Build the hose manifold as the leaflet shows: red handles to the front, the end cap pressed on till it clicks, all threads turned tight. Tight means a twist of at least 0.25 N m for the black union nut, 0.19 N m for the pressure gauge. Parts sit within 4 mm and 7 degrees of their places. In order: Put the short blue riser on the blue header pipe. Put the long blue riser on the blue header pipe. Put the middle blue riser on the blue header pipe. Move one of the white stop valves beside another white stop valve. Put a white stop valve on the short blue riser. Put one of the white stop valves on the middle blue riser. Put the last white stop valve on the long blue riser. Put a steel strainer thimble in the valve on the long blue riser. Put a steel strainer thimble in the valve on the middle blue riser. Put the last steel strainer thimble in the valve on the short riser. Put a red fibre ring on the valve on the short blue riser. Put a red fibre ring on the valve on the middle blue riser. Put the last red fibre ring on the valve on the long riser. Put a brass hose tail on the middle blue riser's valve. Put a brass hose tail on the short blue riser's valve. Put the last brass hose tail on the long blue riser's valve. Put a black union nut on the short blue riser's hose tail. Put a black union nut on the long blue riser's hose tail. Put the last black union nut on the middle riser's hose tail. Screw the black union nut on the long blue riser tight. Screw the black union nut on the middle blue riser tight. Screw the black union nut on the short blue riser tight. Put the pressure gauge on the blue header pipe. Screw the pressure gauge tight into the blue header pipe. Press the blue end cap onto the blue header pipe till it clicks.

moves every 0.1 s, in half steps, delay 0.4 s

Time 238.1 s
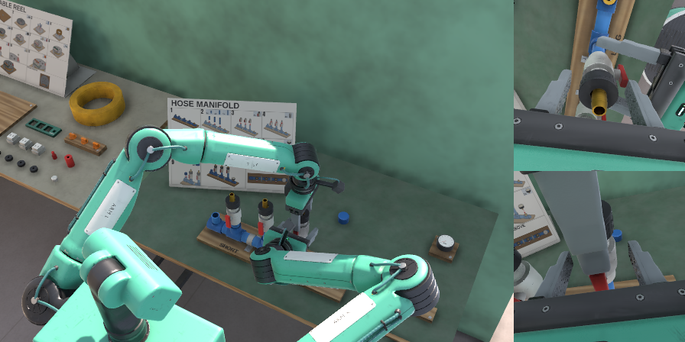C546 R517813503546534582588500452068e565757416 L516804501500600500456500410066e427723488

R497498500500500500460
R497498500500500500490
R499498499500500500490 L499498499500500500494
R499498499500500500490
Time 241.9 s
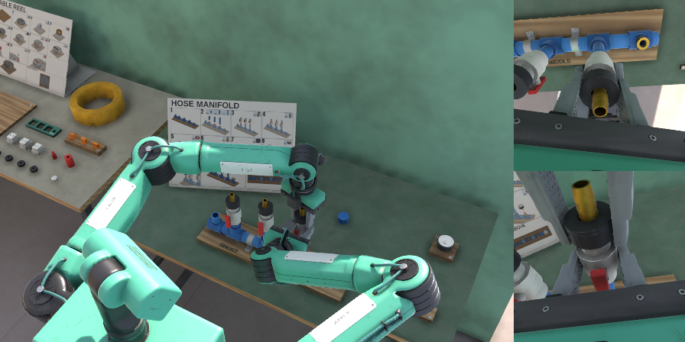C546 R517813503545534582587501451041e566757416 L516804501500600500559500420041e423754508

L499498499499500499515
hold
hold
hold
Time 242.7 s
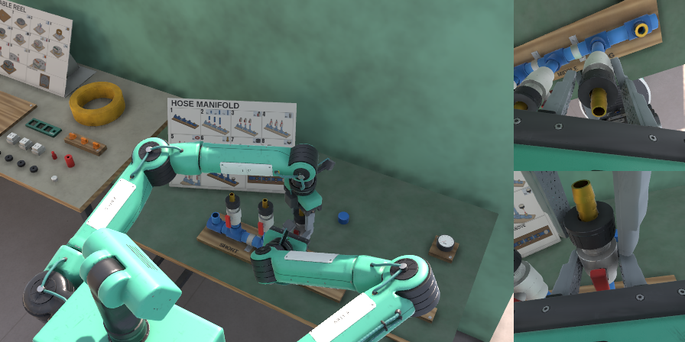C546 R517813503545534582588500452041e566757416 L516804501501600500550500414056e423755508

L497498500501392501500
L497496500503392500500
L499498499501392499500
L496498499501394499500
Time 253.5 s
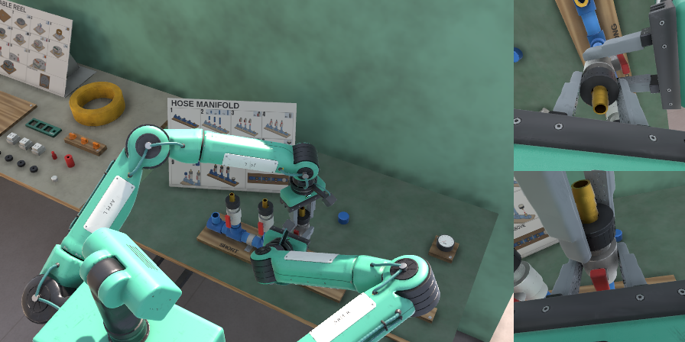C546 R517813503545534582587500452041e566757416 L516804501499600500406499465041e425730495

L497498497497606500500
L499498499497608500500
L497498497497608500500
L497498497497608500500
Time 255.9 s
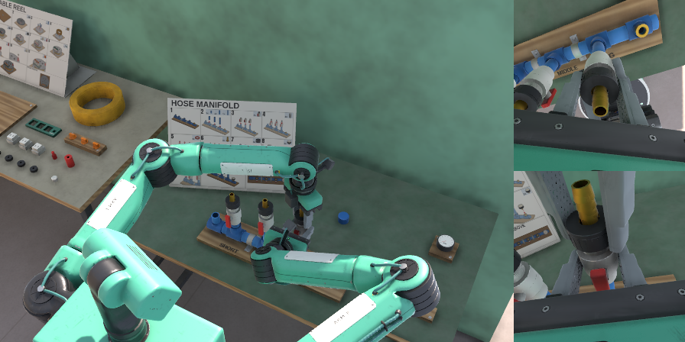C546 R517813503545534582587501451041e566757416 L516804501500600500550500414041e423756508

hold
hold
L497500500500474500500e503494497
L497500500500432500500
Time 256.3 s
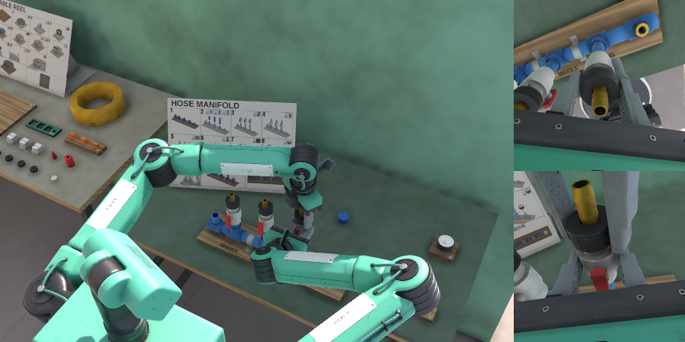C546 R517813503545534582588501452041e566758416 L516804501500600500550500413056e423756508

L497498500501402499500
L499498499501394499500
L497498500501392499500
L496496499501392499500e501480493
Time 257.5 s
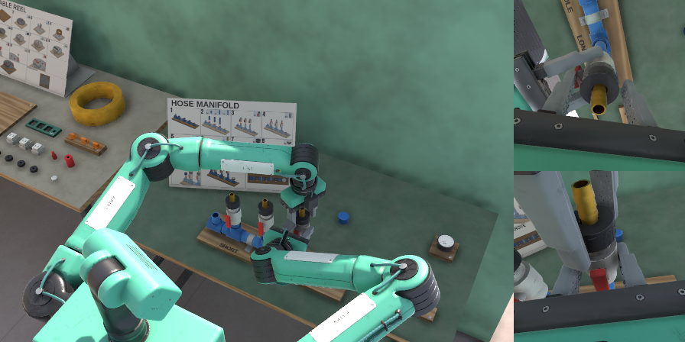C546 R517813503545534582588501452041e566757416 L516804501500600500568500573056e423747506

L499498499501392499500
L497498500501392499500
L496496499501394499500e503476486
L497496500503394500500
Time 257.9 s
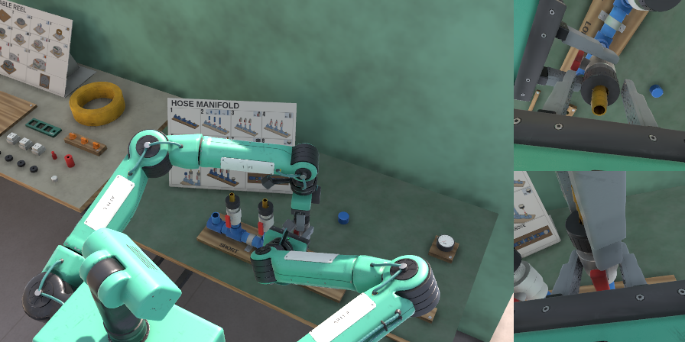C546 R517813503545534582588501452041e566757416 L516804501499600500495500600056e423743503

L497498500503392500500
L499500499501392499500
L496498499500392500500
L496496499500392500500e510476479
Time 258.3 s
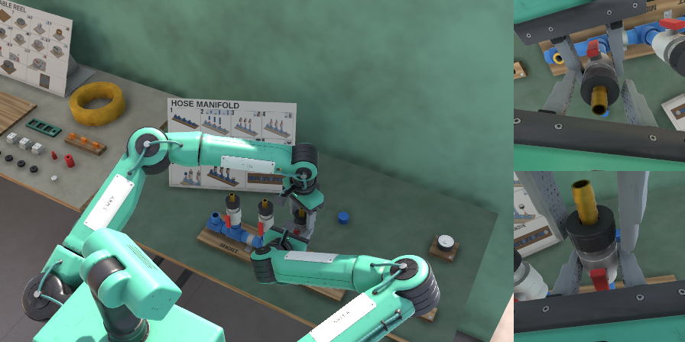C546 R517813503545534582588500452041e566757416 L516804501500600500424500565056e423737501

L497496500503392500500
L499498499503394500500
L497498497500392500500
L497496500501392499500
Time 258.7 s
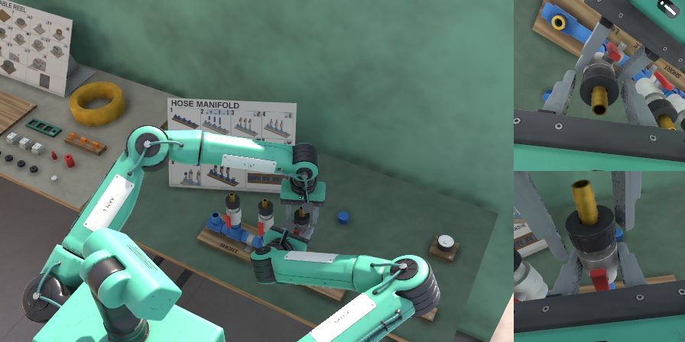C546 R517813503545534582588501452041e566757416 L516804501500600499401500489056e424732497

L497498500501418499500
L496498499500460500500
hold
hold
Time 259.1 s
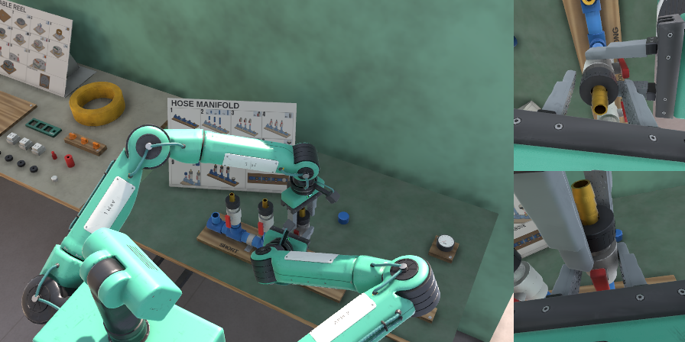C546 R517813503545534582588501452041e566757416 L516804501500600500439500421056e426726491

L497498500500502500481
hold
hold
hold
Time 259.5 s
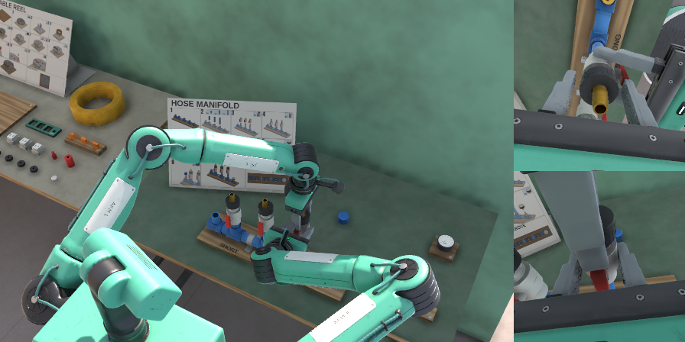C546 R517813503545534582588501452041e566757416 L516804501500600500454500411056e426725490

L497498497500524500500
L497498497500566500494
L496498499499598499500
L497498500497608500500
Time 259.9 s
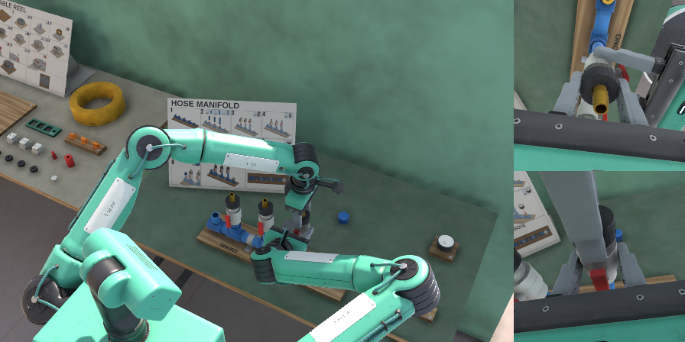C546 R517813503545534582588501452041e566757416 L516804501500600500454500411041e426725490

L499498499497606500500e499530521
L497498497499606499500
L497498497499608499500
L497498497497608500500
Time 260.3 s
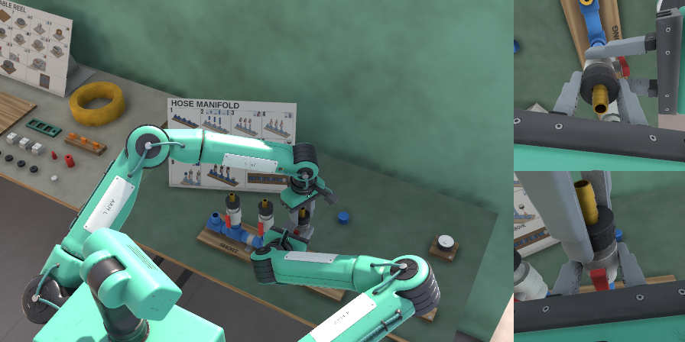C546 R517813503545534582588500452041e566757416 L516804501499600500410500456041e425730495

L497498497497606500500
L497498497497606500500
L497498497497608500500
L497498497499608499500e503522511
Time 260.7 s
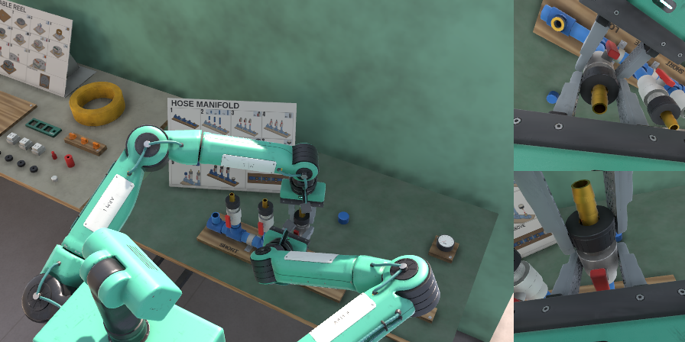C546 R517813503545534582587500452041e566757416 L516804501500600500406500535041e424736499

L497498497499608499500
L497498497497608500500
L497498497497606500500
L499498499497606500500
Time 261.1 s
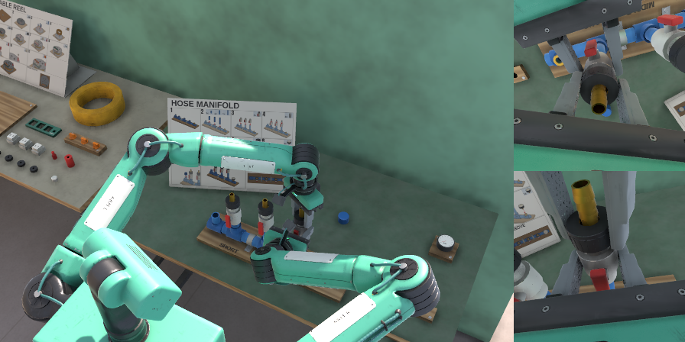C546 R517813503545534582588500452041e566757416 L516804501499600501460499592041e423741502

L497498497497608500500
L497498497497608500500
L497498497497608500500e503520506
L497498497497608500500
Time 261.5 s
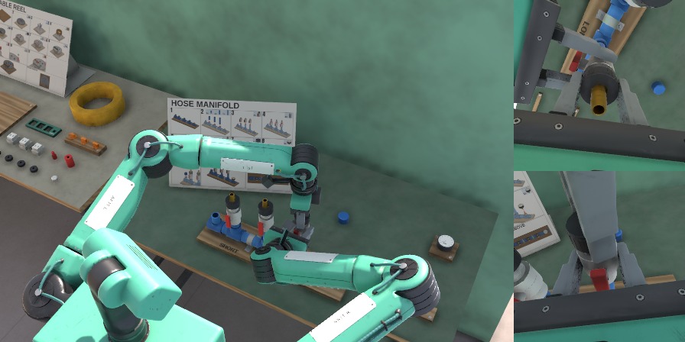C546 R517813503545535582587500452041e566757416 L516804501500600501539499592041e423745505

L497498497499606501500
L499498499499608501500
L499498499499608501500
L497496497499608501500
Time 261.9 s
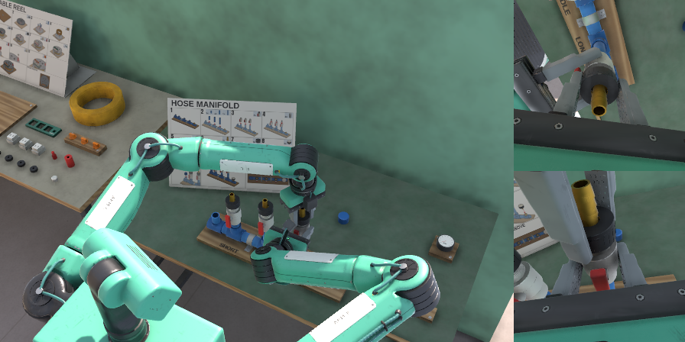C546 R517813503545535582587501452041e566758416 L516804501501600501594499535041e422749507

L497496497499608501500
L497496497499608501500e504512501
L497498497499582501500
L497496497499542501500
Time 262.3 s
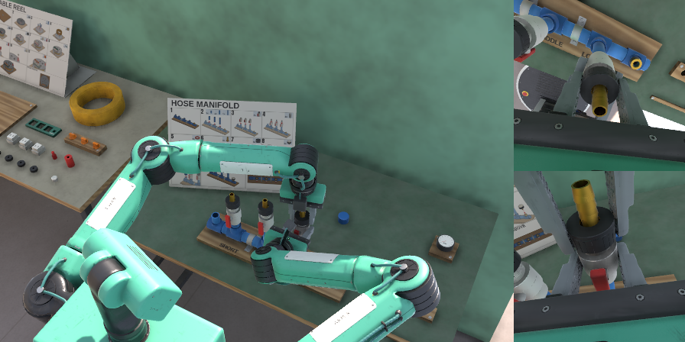C546 R517813503545534582587501451041e566758415 L516804501501600501590500456041e423754508

hold
L499496499
hold
L499496499500498500515
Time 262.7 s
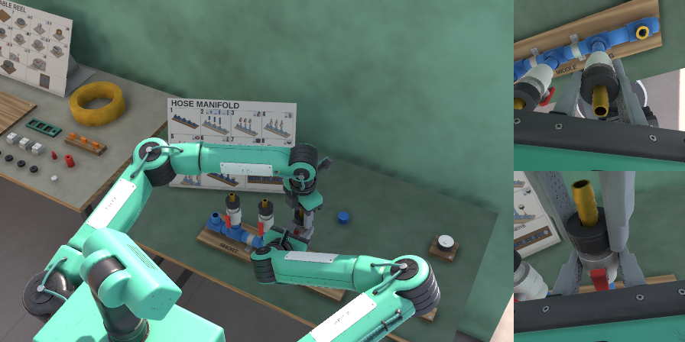C546 R517813503545534582587501451041e566757416 L516804501500600500551500414041e423755508

hold
hold
hold
L496498499501476499500
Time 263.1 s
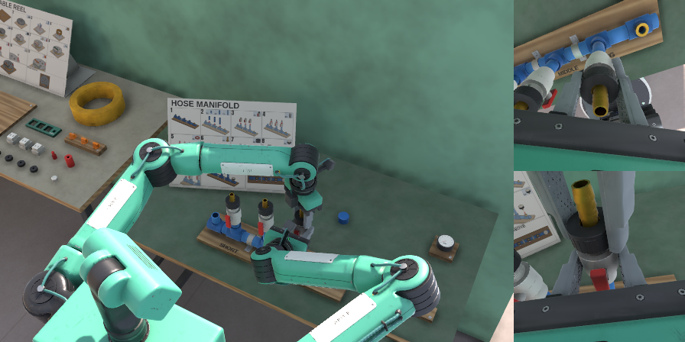C546 R517813503545534582588501452041e566757416 L516804501500600500550500414054e423756508

L496498499501432499500
L497498500500404500500
L499498499500394500500
L499498499501392499500e501482493
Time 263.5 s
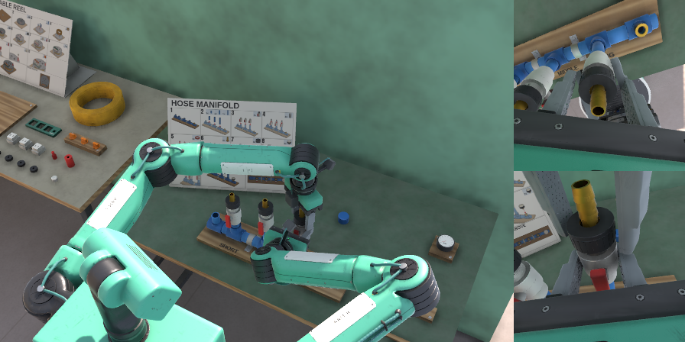C546 R517813503545534582588501452041e566757416 L516804501500600500557500418056e423755508

L497498500501392499500
L496496499501394499500
L496498499500394500500
L496498499500392500500
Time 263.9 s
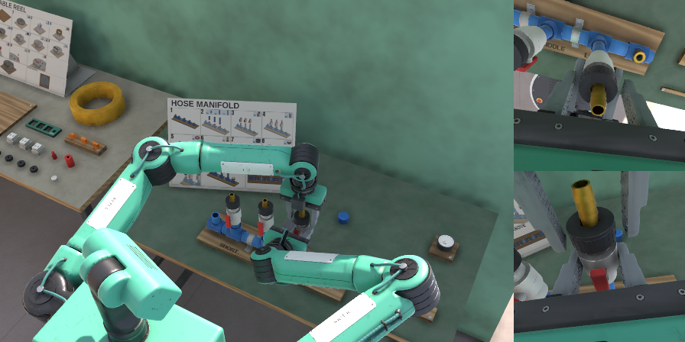C546 R517813503545534582588501452041e566757416 L516804501500600500598500480056e423752507

L499498499501394499500
L499498499503392500500e503480489
L497498500503392500500
L497496500501394499500
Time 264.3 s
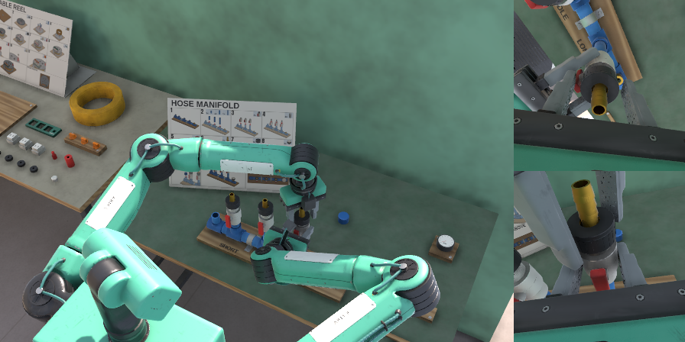C546 R517813503545534582588501452041e566757416 L516804501500600500582500557056e423749506

L496498499501394499500
L496498499500392500500
L497498497500392500500e506480486
L497498500501392499500
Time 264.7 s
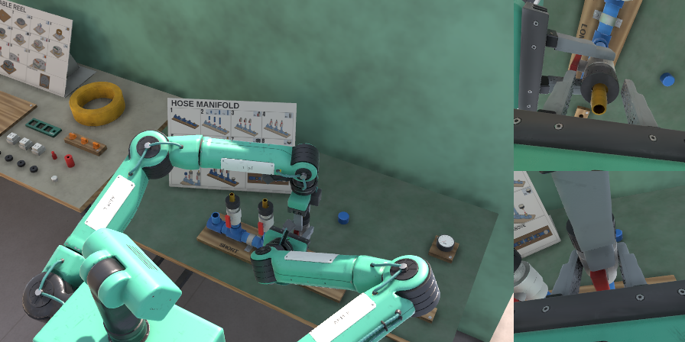C546 R517813503545534582588501452041e566757416 L516804501500600500516500599056e423744504

L497496500503392500500
L497498500501394501500
L499498499501394499500
L497498500501392499500e506476483
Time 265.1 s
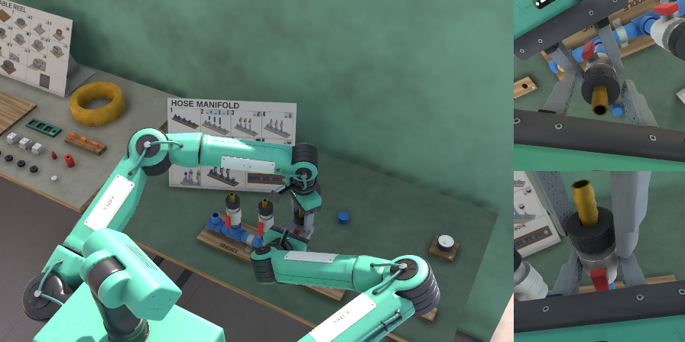C546 R517813503545534582588501452041e566758416 L516804501500600500439500579056e423739502

L496496499503392500500
L496496499501394501500
L497498497500392500500
L497498500501392499500
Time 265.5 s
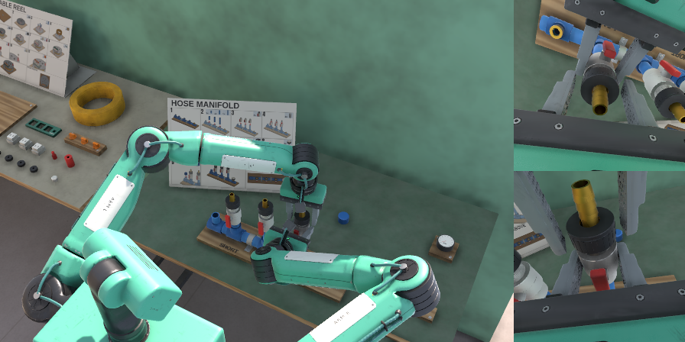C546 R517813503545534582588501452041e566757416 L516804501500600500400500510056e424734498

L497498500501394499500
L497496500500416500500
L496498499500460500500
hold
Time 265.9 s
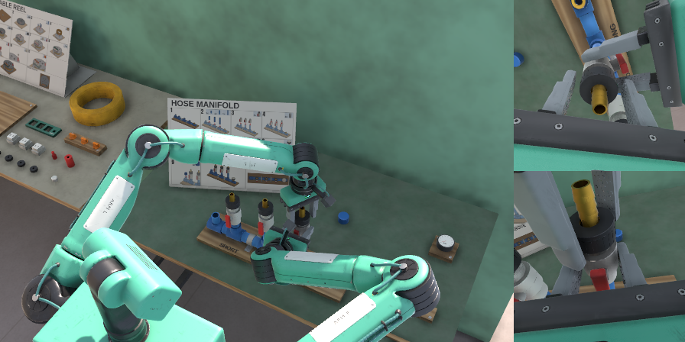C546 R517813503545534582588501452041e566757416 L516804501500600500424500435056e425729494

hold
L497498500500500500481
hold
hold
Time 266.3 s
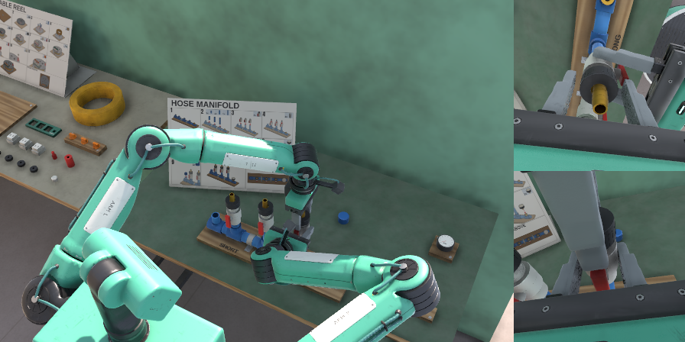C546 R517813503545534582588501452041e566757416 L516804501500600500454500411056e426726491

hold
L497498497500524500500
L497500497500568500493
L497500500500598500504e499526521
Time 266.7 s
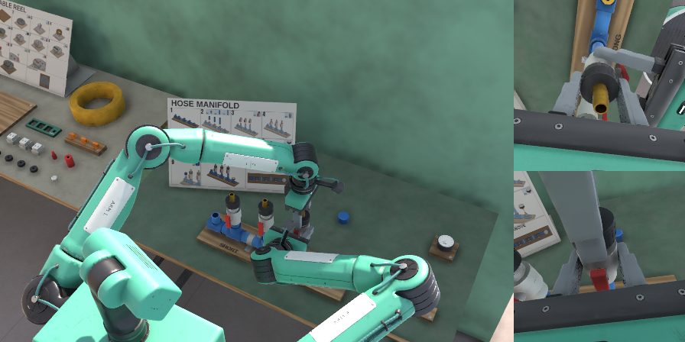C546 R517813503545534582588501452041e566757416 L516804501500600500454500411042e426726491

L497500500497606500500
L497498497497608500500
L497498497497608500500
L497498497497606500500
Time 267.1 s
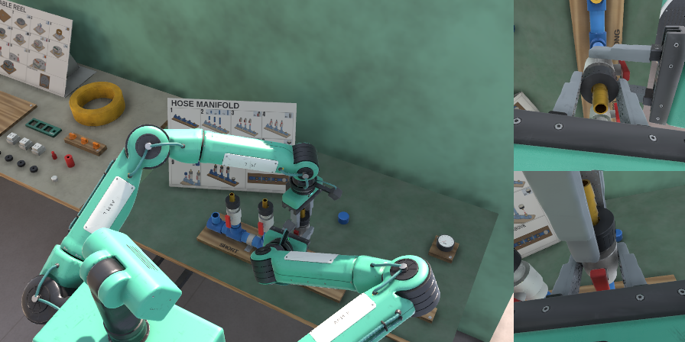C546 R517813503545534582587501452041e566757416 L516804501500600500421500439041e425729494

L497498497497608500500
L497498497499608499500
L497498497499606499500e500524514
L497498497497606500500
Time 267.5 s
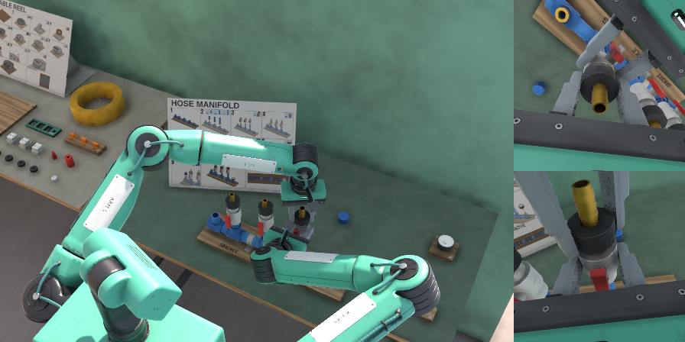C546 R517813503545534582588501452041e566757416 L516804501499600500401499515041e424735499

L497498497497608500500
L499498499497608500500
L499498499497608500500
L497498497497606500500
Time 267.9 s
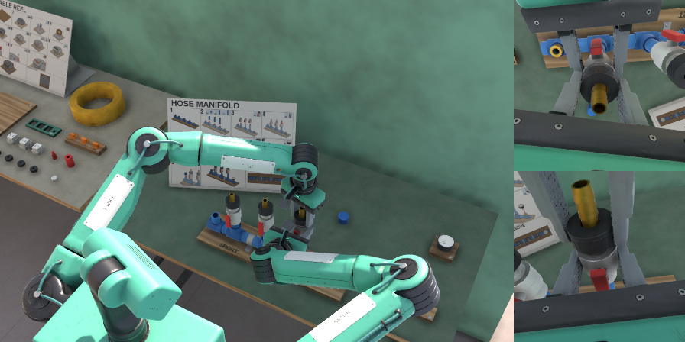C546 R517813503545534582587500452041e566757416 L516804501499600501443499582041e423740502

L497498497497608500500e500522508
L497498497497608500500
L497498497496606501500
L497498497496608501500
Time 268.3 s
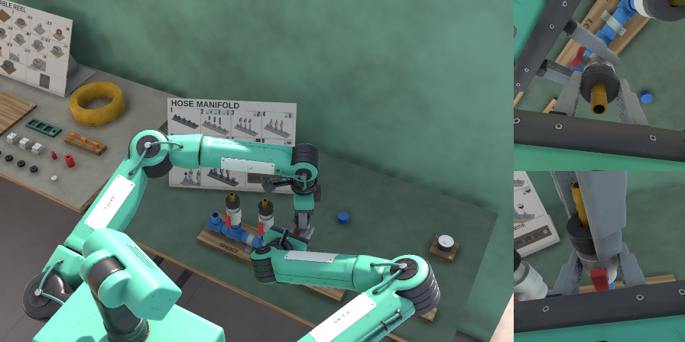C546 R517813503545535582587500452041e566757416 L516804501500600501520499598041e423745505

L497498497497608500500
L497498497499610501500
L497498497499608501500e506516503
L497498497499606501500
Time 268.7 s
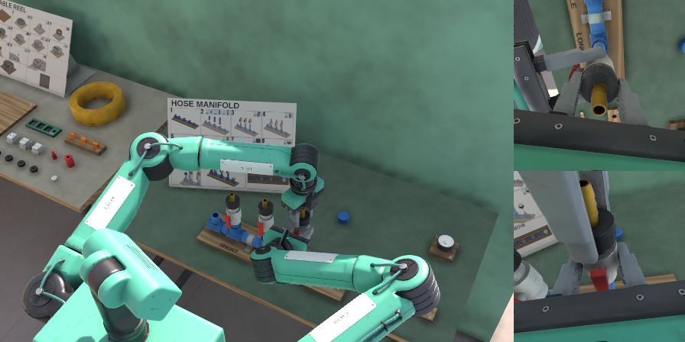C546 R517813503545535582587501452041e566757416 L516804501500600501584499554041e423749506

L497498497499608501500
L497498497499610501500
L499498499499610501500
L499498499499592501490
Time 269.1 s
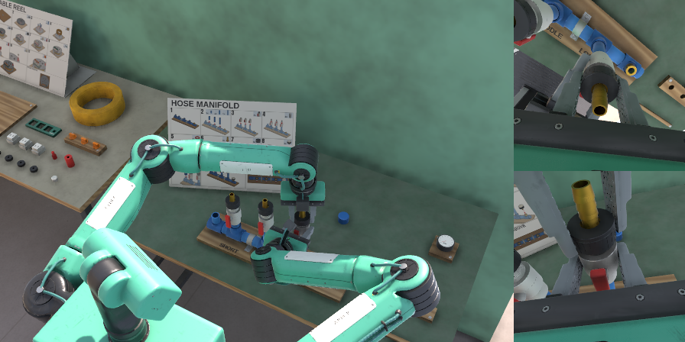C546 R517813503545534582587501451041e566757416 L516804501501600501597499476041e423752508

L499498499500562500500
L497498497500538500500
L497498497499522499500
hold
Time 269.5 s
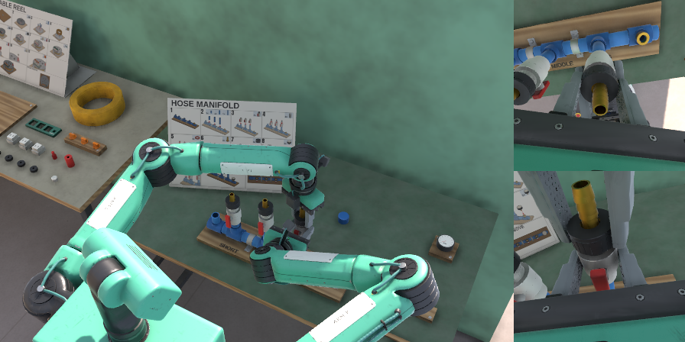C546 R517813503547534582587501450041e565757416 L516804501500600500555500416041e423756508

hold
R496498501500496500527 L499498499500504500521
hold
hold
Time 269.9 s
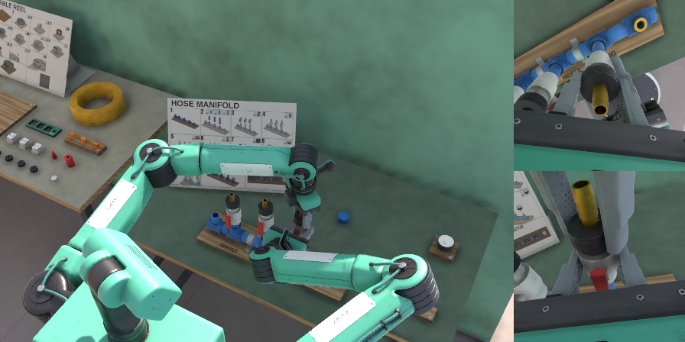C546 R517813503546534582587501450041e565757416 L516804501500600500540500408041e423757509

hold
R497498497
hold
R496496496 L496496499500492500504
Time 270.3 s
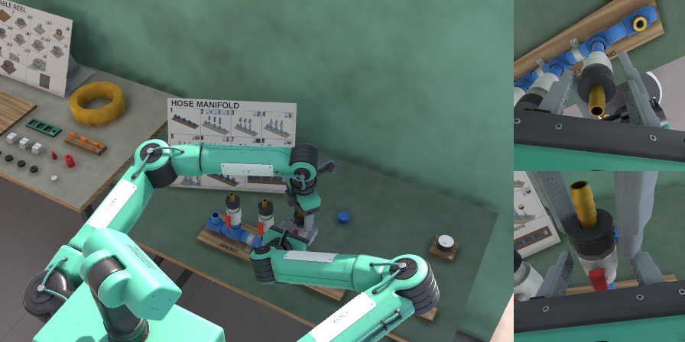C546 R517813503545534582587501452068e566757416 L516804501500600500538500408062e423757509

R485488476 L496486499500456500500
R472478452 L497474500501418499500e503476492
R456470433 L499466499501402499500e503468489
R444472432 L497466497501398499500
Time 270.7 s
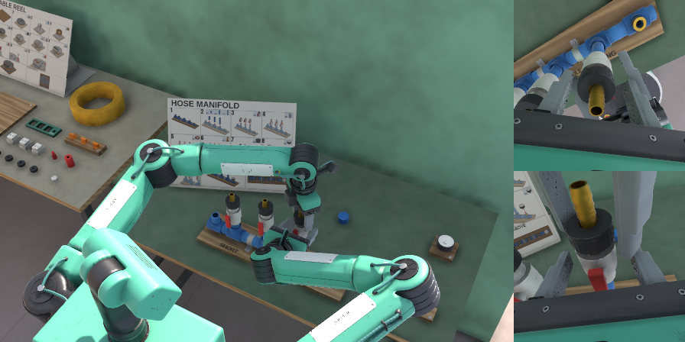C546 R517813502545534582588501452068e566757416 L516804501500600500540500408066e423757509

R428492476 L496468499500398500500
R416516524e429506593 L496470501500396500500
R415526548e406480599 L496470504501398499500
R422526546e401460585 L494470503501400499500
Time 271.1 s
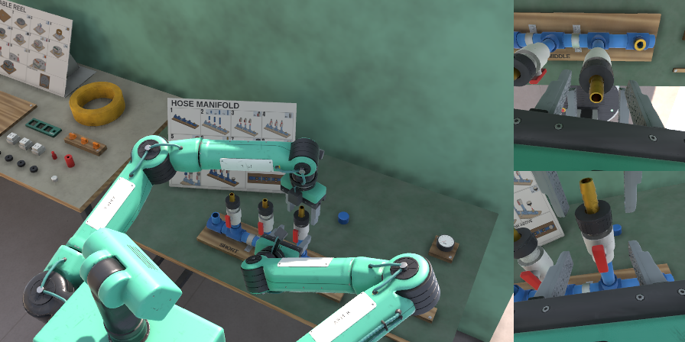C546 R508808490545534583588501452068e564754417 L516798501500600500588500453066e423750507

R438518537e418478562 L487468501501398499500
R452514525e450504541 L482474504501398501500
R474508514500500500500e476508521 L479484510500398500500
R493502504 L474492514501398499500
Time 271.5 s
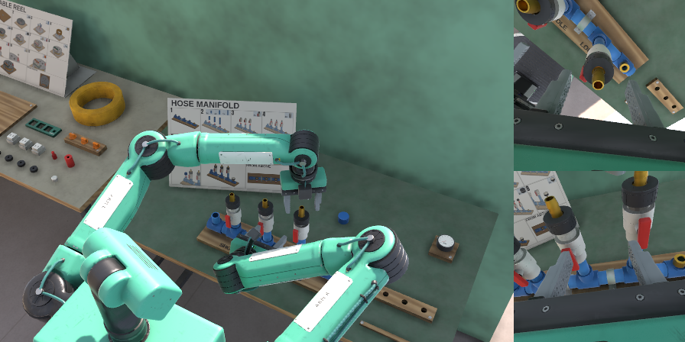C546 R491813498545534582588500452068e546750436 L515792502500600500596500529066e423744505

L472496514501398499500e476476501
R497498497 L472498511500398500500e479476499
L472498514501398501500
L472498514501398501500
